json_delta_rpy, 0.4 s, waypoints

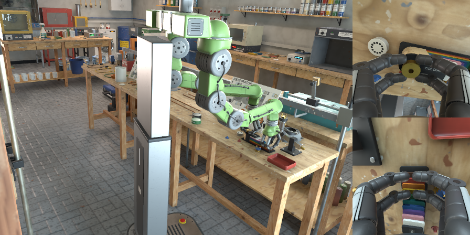R 552 -91 839, 14 4 -99, -96 -23 -14, 3, tips 18 -10 130, 18 9 130, -18 10 131, -18 -9 130. L 511 63 868, 0 0 -100, 41 -91 0, 13, tips 19 14 130, 18 -15 130, -18 -15 130, -18 14 130. Base. Camera -502 -1263 1574, 35 86 -37, 93 -36 5

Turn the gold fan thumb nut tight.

{"right": {"position": {"x": -0.9, "y": 0.2, "z": -2.6}, "rotation": {"roll": -0.2, "pitch": 0.0, "yaw": 0.1}, "thumb": {"thumb_x": 0.0, "thumb_y": 0.1, "thumb_z": 0.0}, "index": {"index_x": 0.0, "index_y": -0.1, "index_z": -0.1}, "middle": {"middle_x": 0.0, "middle_y": 3.4, "middle_z": 3.0}, "ring": {"ring_x": 0.0, "ring_y": -0.3, "ring_z": 0.2}}, "left": {"position": {"x": -0.4, "y": 0.0, "z": -0.1}, "rotation": {"roll": 0.0, "pitch": 0.0, "yaw": 0.2}, "grip": 0.05, "thumb": {"thumb_x": 0.0, "thumb_y": -2.2, "thumb_z": -0.3}, "index": {"index_x": 0.0, "index_y": 4.8, "index_z": -1.1}, "middle": {"middle_x": 0.0, "middle_y": 5.2, "middle_z": -1.3}, "ring": {"ring_x": 0.0, "ring_y": -5.4, "ring_z": -1.1}}, "base": {"forward": 0.0, "left": -0.1, "turn_left": 0.0}}
